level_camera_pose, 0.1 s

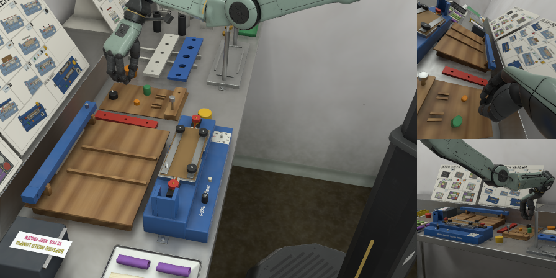R -217 771 1193, 0 100 0, -59 0 -81, 14, tips 20 38 149, 31 71 150, 8 71 150, -14 51 67. Base. Camera 855, 3 65 76, 100 -4 0
R446693548500600500441500419014t500500500i500500500m500500500r500500500 B500500500

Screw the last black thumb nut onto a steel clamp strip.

R446688548500600500441500419000t502518495i499491497m500492497
